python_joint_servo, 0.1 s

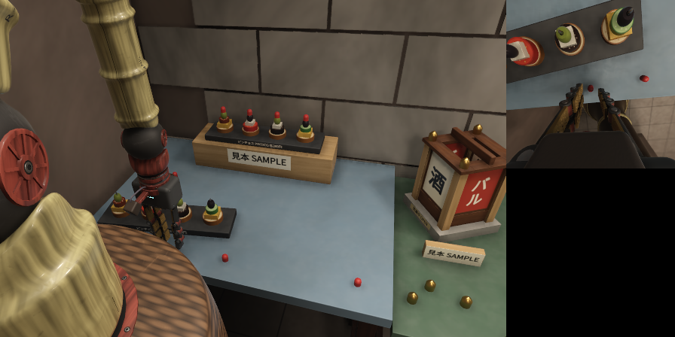R joints -22 30 50 96 1 4 20, 417 156 52, 0 0 -100, 1 -100 0, 32. Torso joints 416. Base. Camera -76 -282 685, 75 32 -58, 36 -93 -5
arm.servo_j([-0.382, 0.523, 0.865, 1.681, 0.019, 0.064, 0.355])
arm.gripper.move(0.032)
torso.move(0.416)
base.move(0.000, 0.000, 0.000)

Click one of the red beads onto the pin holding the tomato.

arm.servo_j([-0.381, 0.531, 0.867, 1.674, 0.020, 0.062, 0.353])
